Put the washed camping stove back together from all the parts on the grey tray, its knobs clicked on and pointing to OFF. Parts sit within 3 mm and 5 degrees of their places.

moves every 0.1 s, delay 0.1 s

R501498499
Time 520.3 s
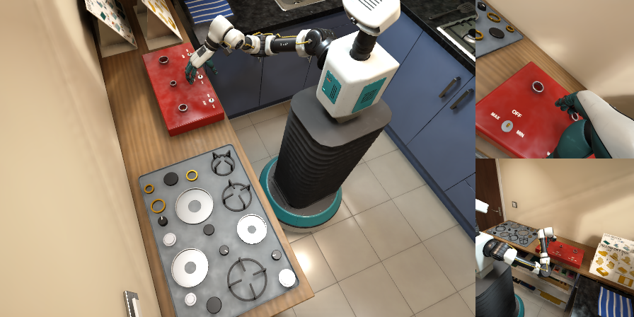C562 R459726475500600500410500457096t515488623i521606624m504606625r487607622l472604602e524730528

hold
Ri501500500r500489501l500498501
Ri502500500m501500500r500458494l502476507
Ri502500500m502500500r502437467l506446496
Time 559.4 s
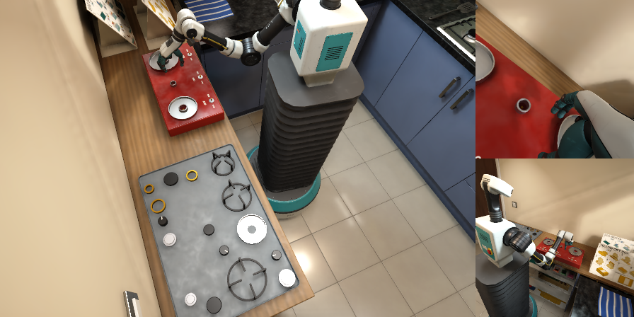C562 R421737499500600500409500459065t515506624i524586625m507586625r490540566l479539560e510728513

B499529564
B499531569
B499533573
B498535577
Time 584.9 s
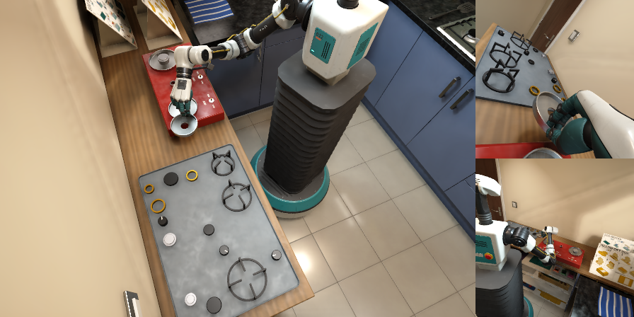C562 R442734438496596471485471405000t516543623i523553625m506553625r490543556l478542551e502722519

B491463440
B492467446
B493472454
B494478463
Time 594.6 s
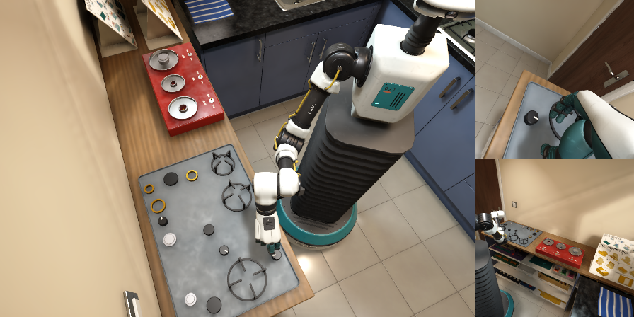C562 R523738305500600500510500401042t515518624i523575625m506575625r490541566l478539559e545729392

R515520481500514501500
R514522482500514501500
R512522485500512501500
R508519491500508500500
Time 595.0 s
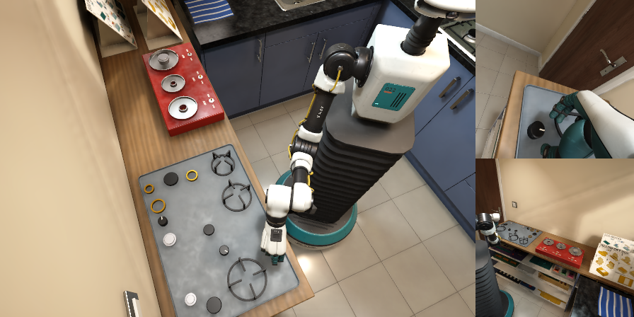C562 R528747297500600500491500400042t515518624i523575625m506575625r490541566l478539559e559731386

R505514496499504500500
R502506499
hold
hold
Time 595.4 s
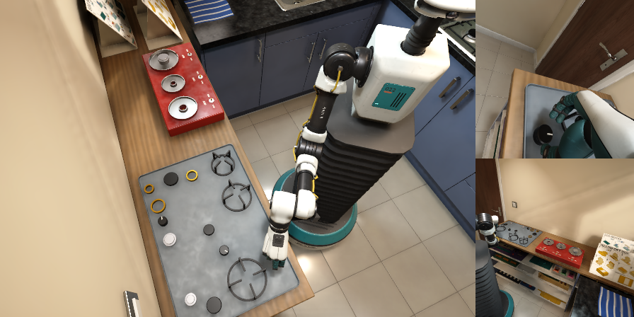C562 R530753295500600500486500401042t515518624i523575625m506575625r490541566l478539559e564732386

R501504500
R501510501
R501513501
R501511501
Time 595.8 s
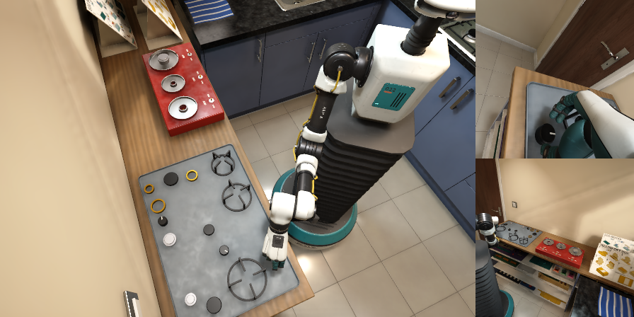C562 R530756295500600500486500401042t515518624i523575625m506575625r490541566l478539559e564733387

R501508501
R501506501
R501503500
hold
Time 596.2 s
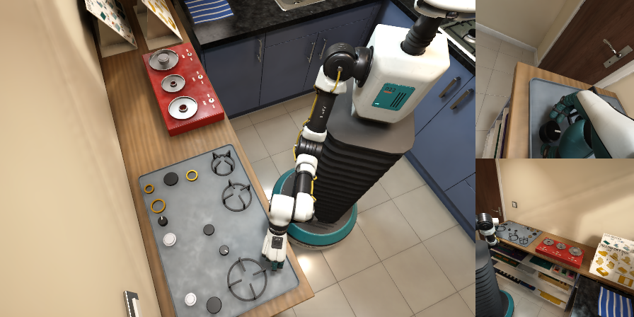C562 R530760295500600500486500401042t515518624i523575625m506575625r490541566l478539559e565733388

hold
Rt500506500i500496500m500496500
hold
Rt500505500i500496500m500496500
Rt500504500i500496500m500496500
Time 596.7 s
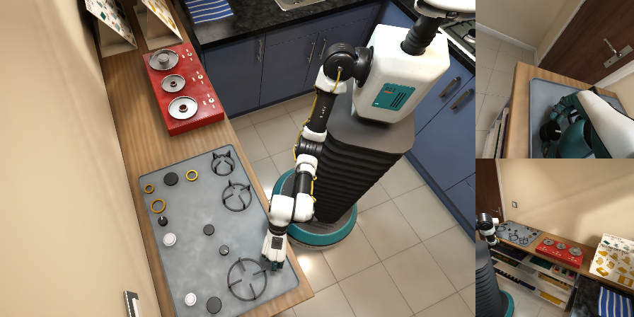C562 R530760295500600500486500401035t515523624i523573625m506572625r490541566l478539559e565733388

Rt500504500i500496500m500496500
Rt500501500i500496500m500496500
Rt500503499i501500500m500499500
R501499501501501500500t501510498i500498500m500497499r500500498l501500499
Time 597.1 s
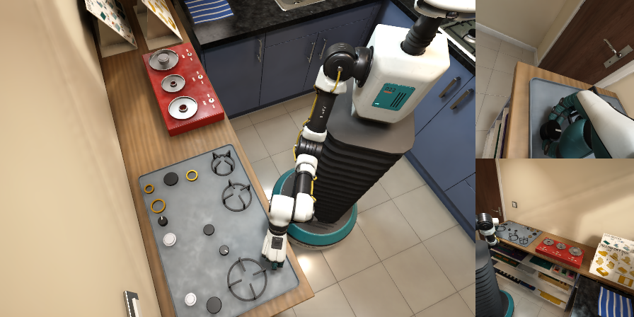C562 R530760295500600500486500401029t515525625i523569625m506569625r490541566l478539559e565733388

Rt501517496i499495499m500495498r500500497l501500497
R501498501500500500500t501517495i499492498m500493497
Rt501516496i499491498m500491497r500500497l501500497
Rm500490497r500500497
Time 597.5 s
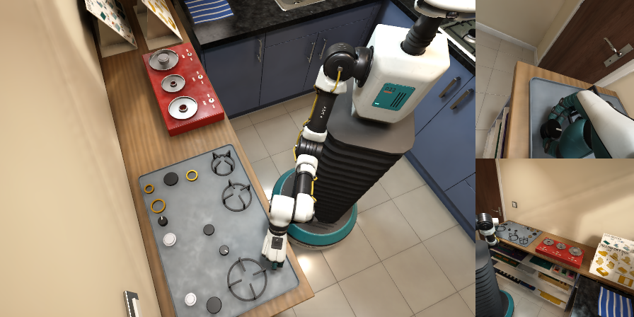C562 R530760295500600500485500401026t515528624i524569625m506569625r490541563l479539557e565733388

Ri499491498l500500498
Rr500500497l500500498
hold
R502497501m499492497r500501497l500501498
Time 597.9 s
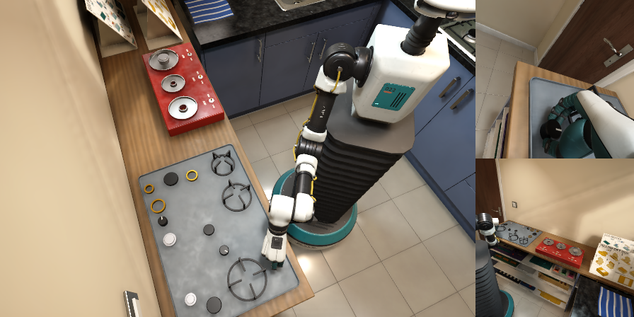C562 R530760295500600500486500401026t515527624i524568625m507568625r490540560l479539554e565733388

R501488501
R500478503500498500500
R495469511500492500500r499501499l500501499
R491466521500487500500
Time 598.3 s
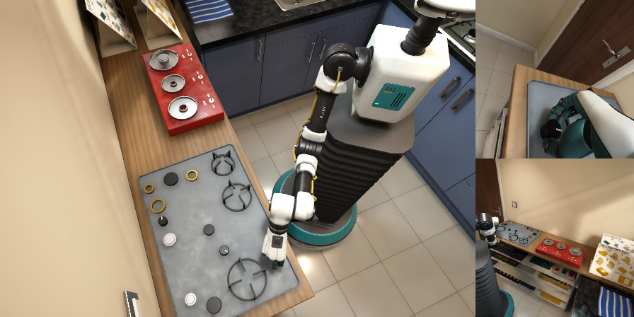C562 R529756296500600500486500401026t516527624i524568625m506568625r490541557l479540552e564733387

R488466526500485500500
R488469527500483500500r500501499l500501499
R490473526500483500500
R491477523500485500500
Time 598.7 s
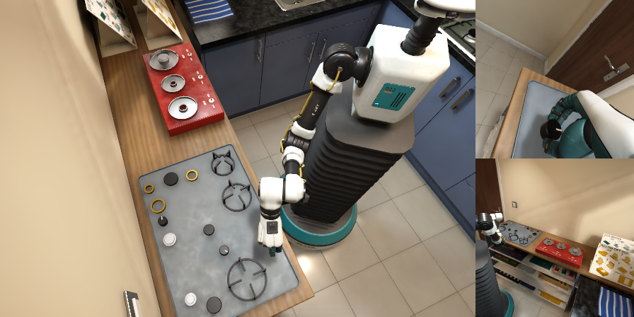C562 R524743305500600500507500400026t516528624i524568625m506568625r490542557l478542551e549731393

R493481519501488500500
R494485515501491499500
R497491508500495499500
R500496503
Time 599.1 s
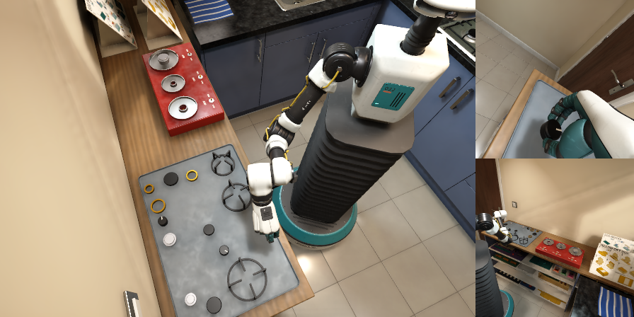C562 R521735313500600500525500403026t516528624i524568625m506568625r490543556l478542551e535727400

hold
hold
hold
B499498496
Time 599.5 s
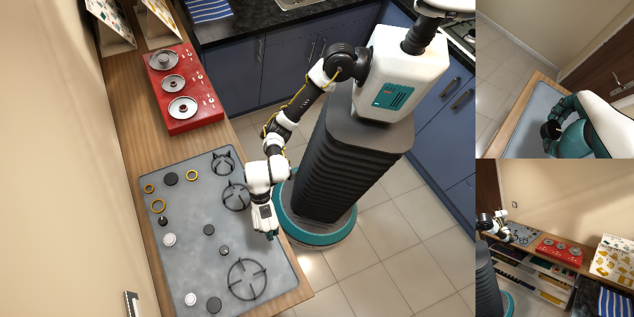C562 R521734314500600500527500404026t516528624i524568625m506568625r490543556l478542551e533726401

B496493488
B493488478
B491483470
B489479462
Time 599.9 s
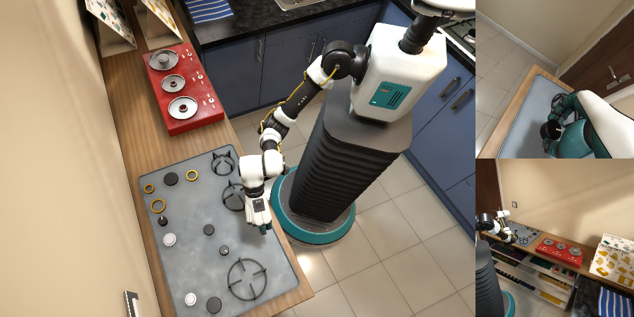C562 R514734321500600500522500403026t516528624i524568625m506568625r490543556l478542551e530726407

B486474455
B483471448
B481468443
B480466437
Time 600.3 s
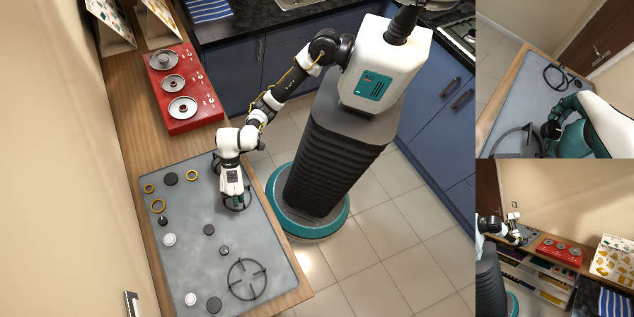C562 R492735347500600500509500400026t516528624i524568625m506568625r490543556l478542551e522726427

B478464433
B477462430
B477461428
B477461428
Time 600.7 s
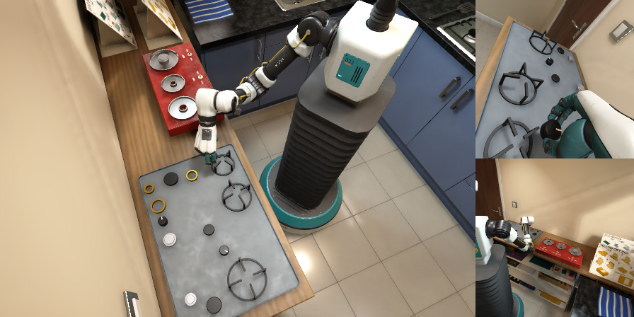C562 R470734388500600500488500401026t516528624i524568625m506568625r490543556l478542551e515726460

B477461429
B477462430
B478464434
B479466437
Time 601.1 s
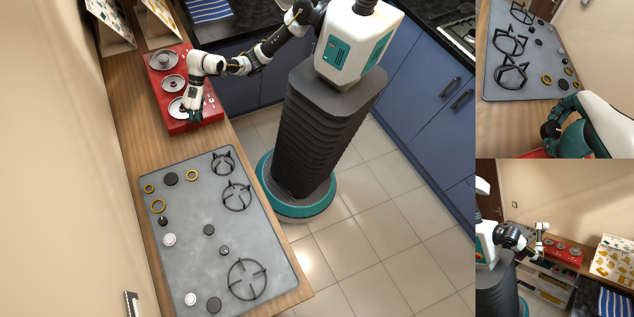C562 R455734435500600500468500405026t515528624i524568625m506568625r490543556l478542551e514726495

B482469443
B484472448
B486475456
Rt500516495i498491497m501492497 B488479463
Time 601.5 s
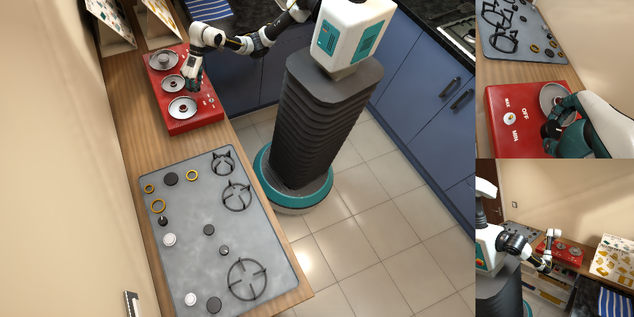C562 R451734473500600500453500412026t515528624i524568625m506568625r490543556l478542551e520726524

B491484471
B494489479
B497493488
Rt500511498i499495499m500495499
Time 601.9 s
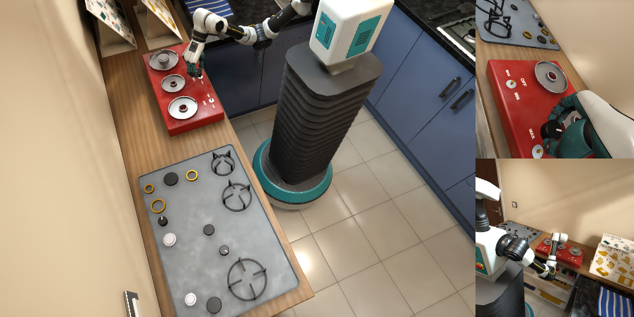C562 R451734492500600500446500416026t515527624i523568625m507568625r490543556l478542551e524726539

hold
hold
Rm500494498
hold
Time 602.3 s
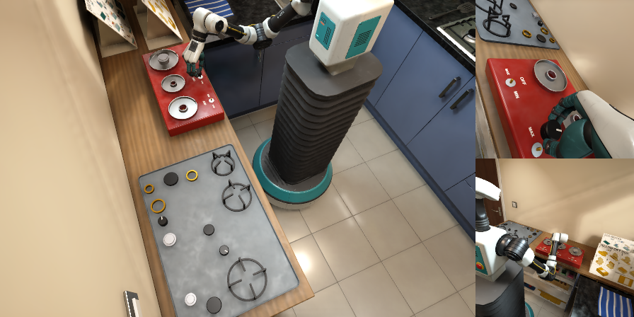C562 R451734492500600500446500416027t515527624i523568625m507569625r490543556l478542551e525726540

hold
hold
hold
hold
R498497509500496500500
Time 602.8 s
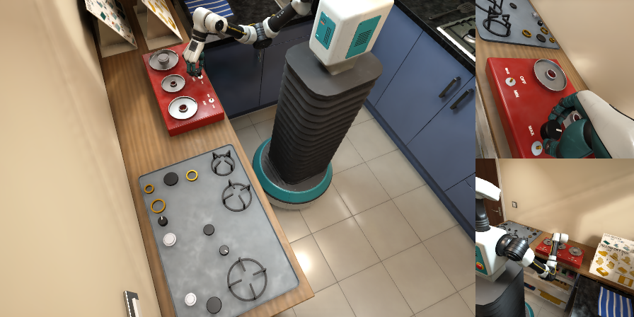C562 R451734493500600500446500416027t515527624i523568625m507569625r490543556l478542551e525726541

R494495521500492500500
R490495535500487500500t502512497i499494499
R487495542500483500500t502511497
R486495546500481500500t502512497
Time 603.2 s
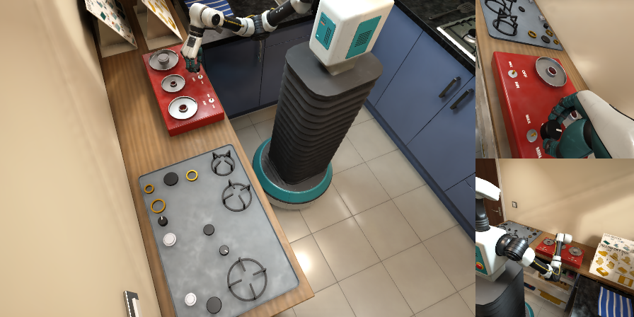C562 R448733501500600500455500411027t515527624i523568625m507569625r490543556l478542551e522720552

R486496546500481500500t501514496i499492498m499493497
R486498547500481500500t500515496m499492497
R486500546500481500500t500516496i499491498
R487503542500483500500
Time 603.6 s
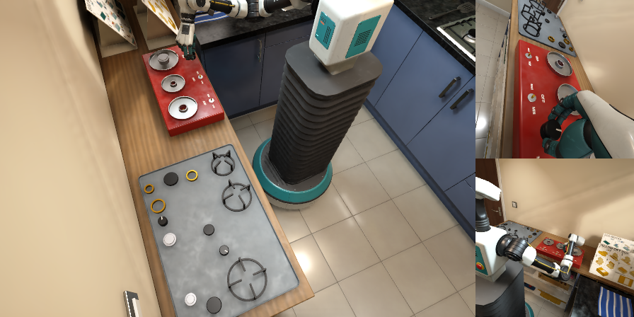C562 R441733521500600500481500402026t516527624i524568625m506568625r490543556l478542551e516707564

R489505535500486500500
R493508523500490500500
R497509512500494500500
R501505504501497501500
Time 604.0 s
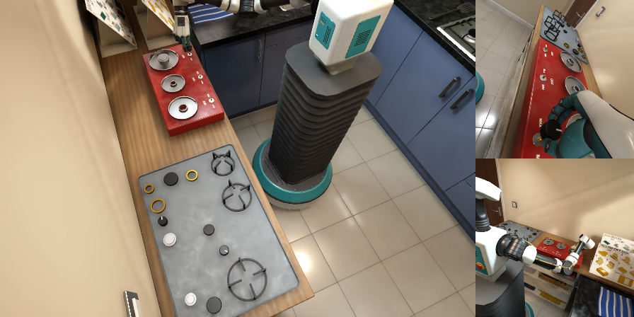C562 R436736536501600499502499400026t515527624i524568625m506568625r490543556l478542551e510701561

R502500501
hold
hold
R502502499500498500500
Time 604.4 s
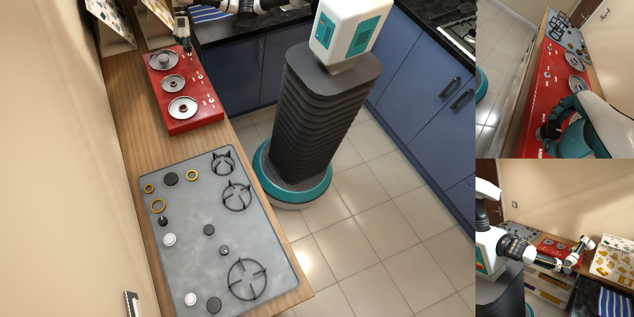C562 R436737537500600500505500400026t515527624i524568625m506568625r490543556l478542551e510701560

R502506498500495500500
R502507498
R501505498
R501503499
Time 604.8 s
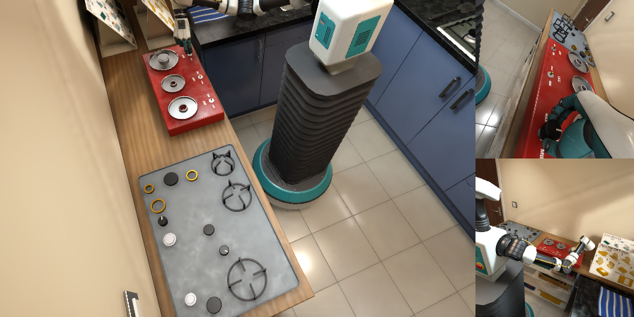C562 R436740537500600500509500400026t515527624i524568625m506568625r490543556l478542551e509702558

R502502499
R502502500
R502503500
R502503499
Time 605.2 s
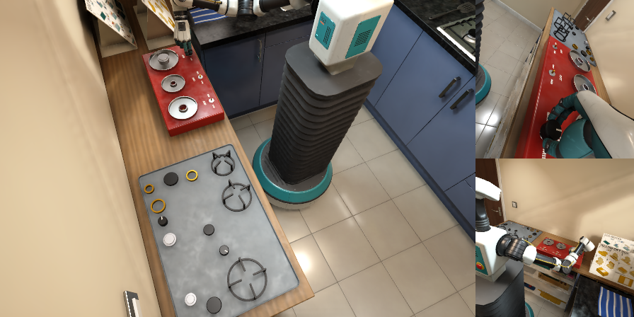C562 R436742537500600500509500400026t515527624i524568625m506568625r490543556l478542551e509702558

R502503499
hold
hold
hold
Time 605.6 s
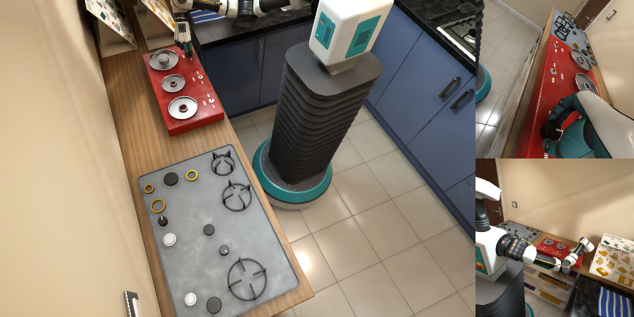C562 R436744537500600500509500400026t515527624i524568625m506568625r490543556l478542551e509703558

Rt500508498i499496499m500496499
Rt500499500i500499500m500499500
Rt500498500i500502500m500502500
Rt500496500i500504500m500504500
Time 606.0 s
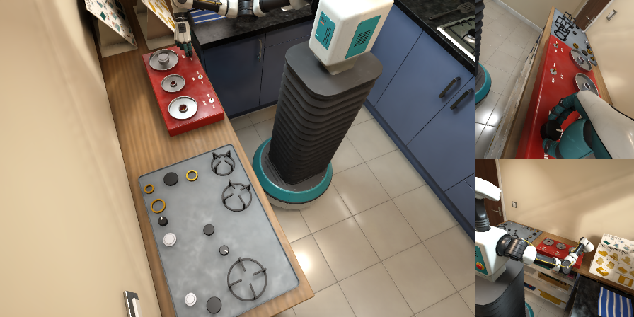C562 R436744537500600500509500400027t515526624i524568625m506568625r490543556l478542551e509703558

Rt500494500i500506500m500506500r500499502l500499501
Rm500504500r500497503l501497503
Rt500497500i500502500r500498506l500499504
Rr500499504l500499503
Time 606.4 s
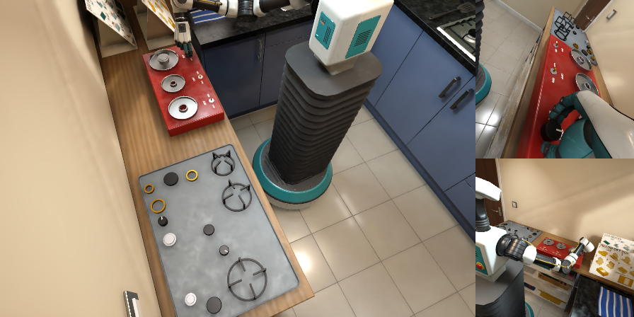C562 R436744537500600500509500400039t515520625i524574625m506574625r490541558l478541552e509703558

Rr500500503l501499505
Rr500500502
Rr500500502l501500504
Rr500500502l500500502
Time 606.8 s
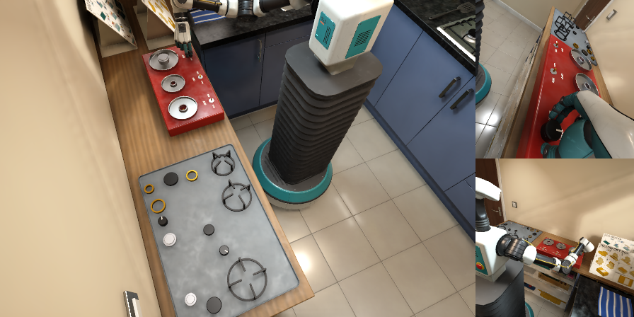C562 R436744537500600500509500400040t515519625i524574625m506574625r490540563l479539558e509703558

Rr500500502
Rr500500502
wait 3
R502492499
R503487499
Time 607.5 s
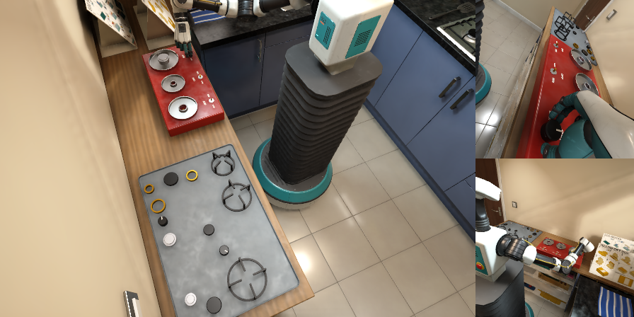C562 R436744537500600500509500400040t515519625i524574625m506574625r490540566l479539560e509703558

R502485500
R502486500
hold
R502495499
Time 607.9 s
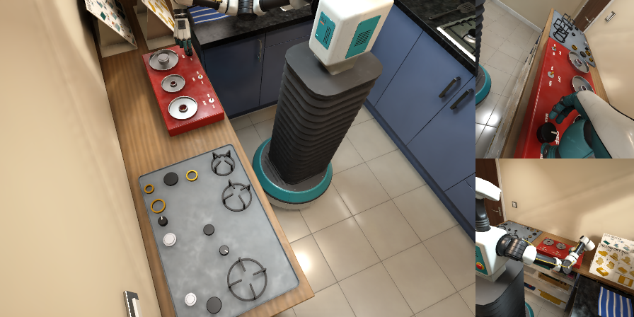C562 R436739537500600500509500400040t515519625i524574625m506574625r490540566l479539560e509702559

hold
Rt500512500i500488500m500488500
hold
Rt500512500i500487500m500488500
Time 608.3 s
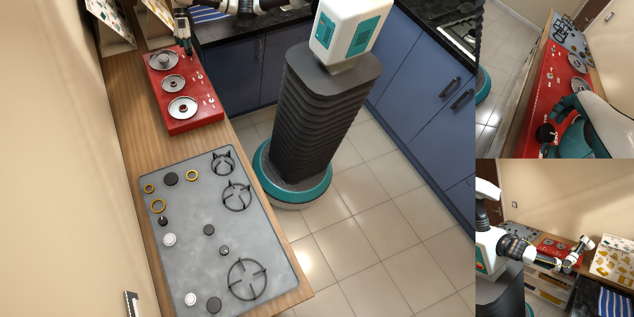C562 R436738537500600500509500400035t515522625i524571626m506572625r490540566l479539560e509701559

Rt500505498i499496499m500497499
Rt502523491i498488496m500489495r500500498l500500498
Rt500503500i500497500m500496500r500500501l501500500
Rt499497502r500500501
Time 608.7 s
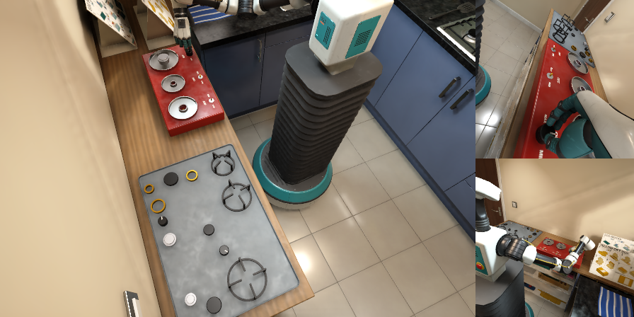C562 R436738537500600500509500400006t516538622i523558624m506559624r490540565l478539559e509701559

Rt499492503i501503501m500504502l500500501
Rt502518492i498490496m499490495r500500498l500500499
Rt500500501i500499500m500500501r500501500l500501500
R501499499t501512496i499494498m500494498r500500499l500500499
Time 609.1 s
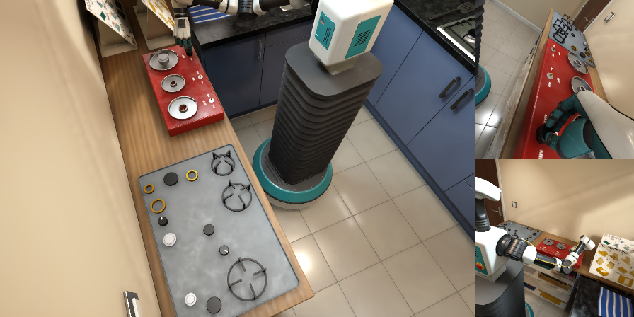C562 R436738537500600500509500400000t515540622i523555624m506556624r490540566l479539559e509701559

R501502499t502515494i499492497m500493497r500500497l501500497
R501504500t500493502i501503501m500504501r500500501l500500501
R502507500m500505502
R502508500i500504502r500500502l500500502
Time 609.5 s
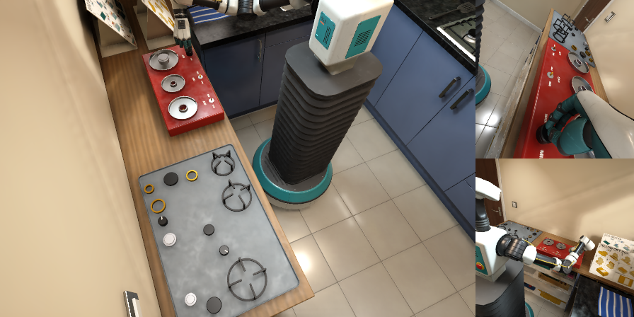C562 R436740536500600500509500400000t516545622i523553624m506553623r490540564l479539557e509702559

R502512500i500505502
R501515500t500492502i501506502m500503501
R501518500t500491503i501507502m501503502
R501519500t500491503i502508503m501504502
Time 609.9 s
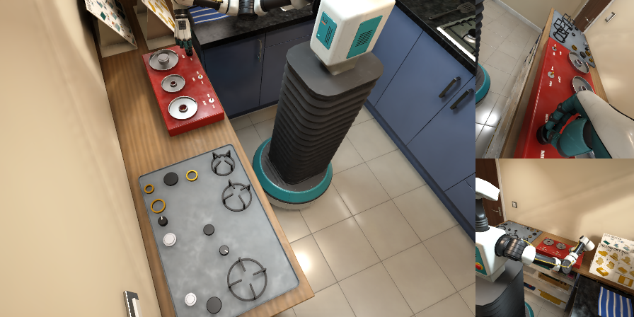C562 R436740536499600500509500400000t515541622i523553624m506555624r490540566l479539560e509702558

R501520500t500490503i502509503
Rt500488504i502510503
R501520500t500487504i502511503m500505503
Rt500486504i502512504
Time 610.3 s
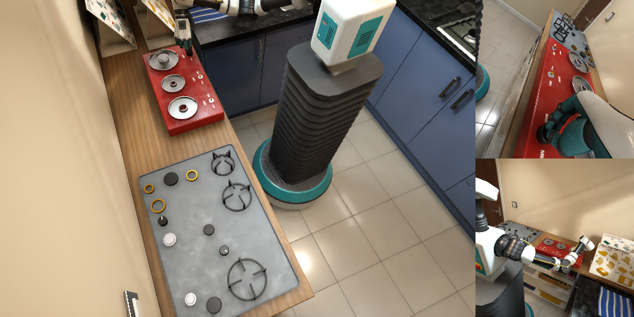C562 R436740537498600500509500400000t515542622i523553624m506556624r490540566l479539559e508702558

R501514500t500484504i502512504m500505503
R501504500t500483505i502513504
R500494499500503498500t501482505i502514504
R499485498500509499500t500484503i502512503m500505502
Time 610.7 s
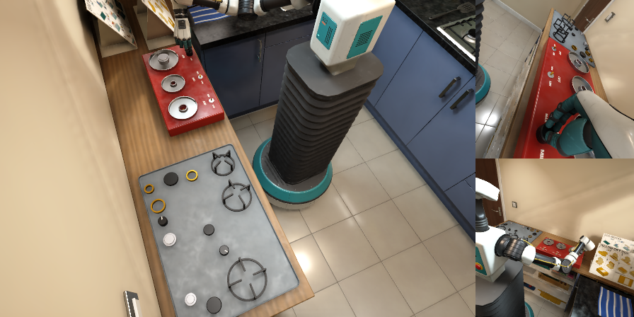C562 R436739537500600500509500400010t515533626i524559626m506558626r490540566l479539559e508701558

R499482497500515500500t500492498i500513499m500513500
R500487497500517500500t500487497i499516497m500520498
R500494497500517500500t500483497i499518497m500523498
R498497498500516501500i499513499
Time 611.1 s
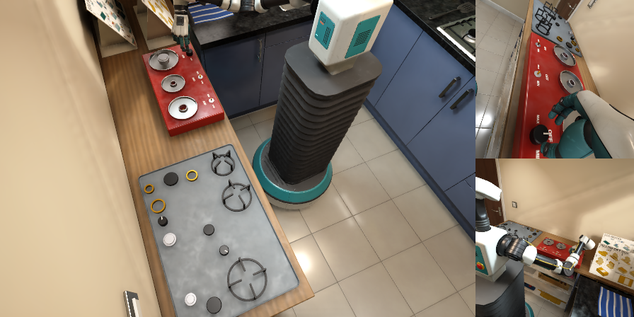C562 R435735536501600500488500401044t515517625i524578626m506576626r490540566l479539559e512701564

R498499498500514501500i500506500
R498499499500512500500
R499498499500508500500
hold
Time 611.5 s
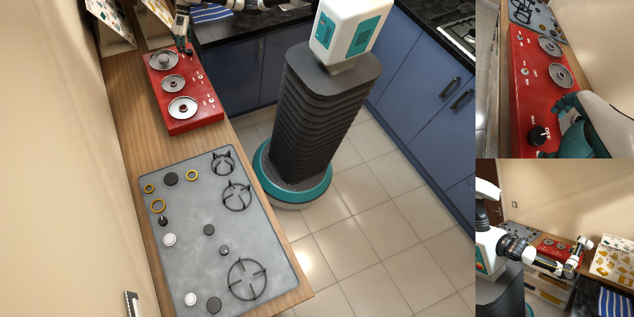C562 R434735536500600500469500405065t515507624i524587625m506587625r490540566l479539559e515702568

hold
hold
B501501503
B505505511
B511511523
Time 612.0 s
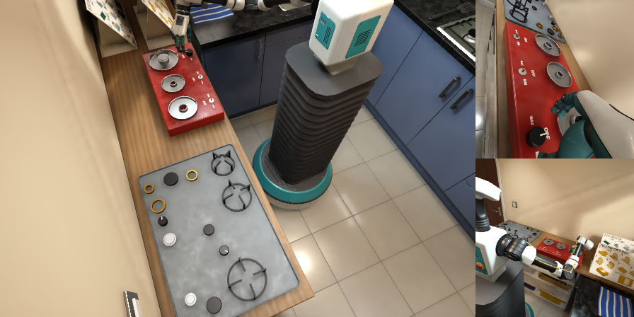C562 R433735535500600500468500405065t515506624i524587625m506587625r490540566l479539559e516701568

B518518536
B523524547
B527528557
B531532566
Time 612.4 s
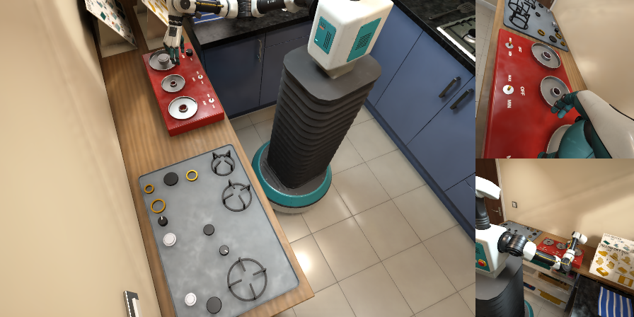C562 R426734511500600500477499403065t515506624i524587625m506587625r490540566l479539559e505702551

B534536572
B535538575
B536539578
B535538577
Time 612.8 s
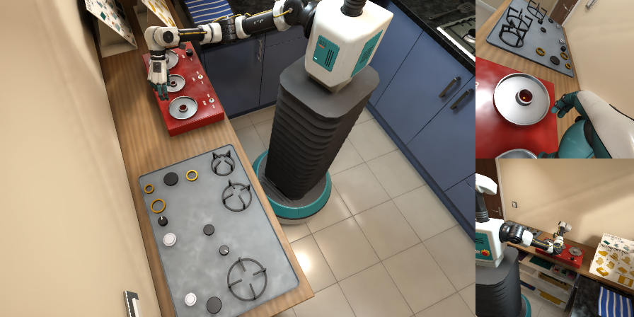C562 R418735455500600500498500400065t515506624i524587625m506587625r490540566l479539559e487702512

B535539577
B533536573
B530533566
B527529558
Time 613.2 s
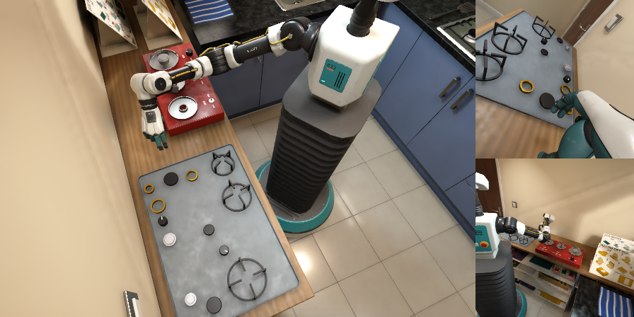C562 R424735395500600500521500402065t515506624i524587625m506587625r490540566l479539559e478701467

B523524549
B518517537
B512512526
B506506513
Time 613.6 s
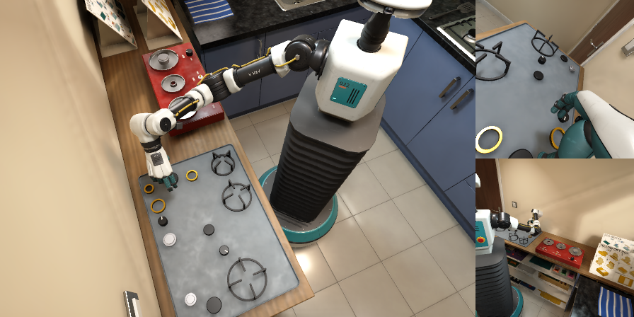C562 R435735357500600500535500406065t515506624i524587625m506587625r490540566l479539559e477701436

hold
hold
hold
hold
